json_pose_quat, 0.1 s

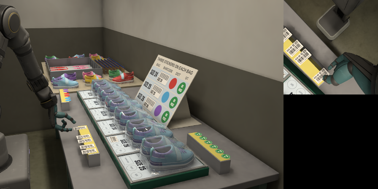R 337 273 37, 87 -2 -50, -50 0 -87, 11, tips 13 23 104, 13 56 105, 5 37 63. Base. Camera 217 -812 505, 35 89 -30, 93 -36 1
{"arm": {"position": [0.337, 0.273, 0.037], "rotation": [0.349, -0.609, 0.615, -0.359], "gripper": 0.011, "thumb": [0.013, 0.023, 0.104], "index": [0.013, 0.056, 0.105], "middle": [0.005, 0.037, 0.063]}, "base": [0.000, 0.000, 0.000]}

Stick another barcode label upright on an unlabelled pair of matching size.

{"arm": {"position": [0.346, 0.272, 0.026], "rotation": [0.350, -0.609, 0.615, -0.359], "thumb": [0.013, 0.023, 0.105], "index": [0.012, 0.056, 0.106]}}
